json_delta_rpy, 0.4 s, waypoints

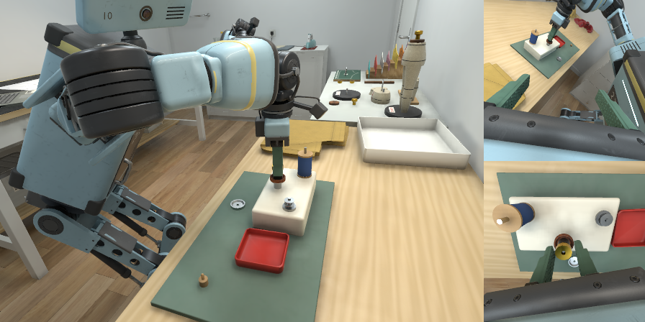R 493 -307 118, 1 1 -100, -17 -98 -1, 33. L 446 102 281, -11 -89 -44, -96 -2 29, 110. Camera 397 -863 420, 2 89 -45, 100 -6 -6

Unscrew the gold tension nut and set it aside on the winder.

{"right": {"position": {"x": -0.7, "y": 0.9, "z": -0.3}, "rotation": {"roll": 0.3, "pitch": 0.7, "yaw": -53.6}}, "left": {"position": {"x": -0.1, "y": 0.4, "z": 0.1}}}
